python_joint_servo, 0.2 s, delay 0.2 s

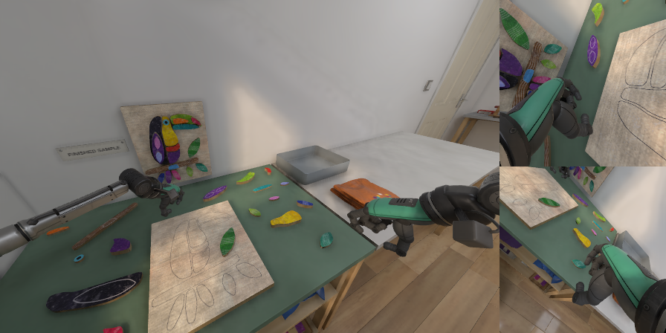R joints 0 85 14 127 92 -60 -5, 434 -269 948, 0 0 -100, 77 64 0, 25, tips 16 20 106, 17 75 108, 6 43 74, -10 40 66, -21 39 60. L joints 73 56 -69 85 60 -53 16, 637 315 839, 2 12 -99, -97 24 1, 19, tips 16 -23 106, 17 -70 107, 6 -44 74, -10 -40 66, -21 -39 60. Torso joints 212. Base. Camera 168 4 1288, 87 4 -48, 4 -100 -1
right.servo_j([0.000, 1.476, 0.250, 2.209, 1.608, -1.053, -0.093])
right.gripper.move(0.025)
right.move_thumb(0.016, 0.020, 0.106)
right.move_index(0.017, 0.075, 0.108)
right.move_middle(0.006, 0.043, 0.074)
right.move_ring(-0.010, 0.040, 0.066)
right.move_little(-0.021, 0.039, 0.060)
left.servo_j([1.283, 0.983, -1.210, 1.481, 1.042, -0.932, 0.276])
left.gripper.move(0.019)
left.move_thumb(0.016, -0.023, 0.106)
left.move_index(0.017, -0.070, 0.107)
left.move_middle(0.006, -0.044, 0.074)
left.move_ring(-0.010, -0.040, 0.066)
left.move_little(-0.021, -0.039, 0.060)
torso.move(0.212)
base.move(0.000, 0.000, 0.000)

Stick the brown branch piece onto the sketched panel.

right.move_thumb(0.016, 0.020, 0.107)
right.move_index(0.016, 0.075, 0.108)
right.move_middle(0.006, 0.044, 0.075)
right.move_little(-0.021, 0.039, 0.059)
left.servo_j([1.286, 1.011, -1.204, 1.359, 0.822, -1.097, 0.850])
left.move_thumb(0.016, -0.024, 0.106)
left.move_index(0.016, -0.070, 0.107)
